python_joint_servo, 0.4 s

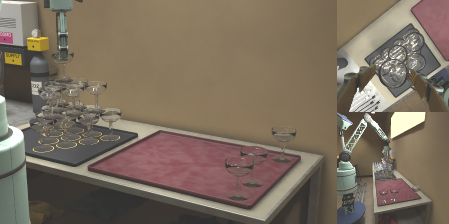R joints -16 28 105 0 47 67, 718 199 1112, 0 0 -100, -78 -63 0, 106. Torso joints 160. Base. Camera -1003 -1030 1459, 88 40 -27, 42 -91 1
arm.servo_j([-0.280, 0.488, 1.840, 0.004, 0.818, 1.167])
arm.gripper.move(0.106)
torso.move(0.160)
base.move(0.000, 0.000, 0.000)

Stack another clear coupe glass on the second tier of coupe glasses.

arm.servo_j([-0.226, 0.427, 1.851, 0.002, 0.864, 1.090])
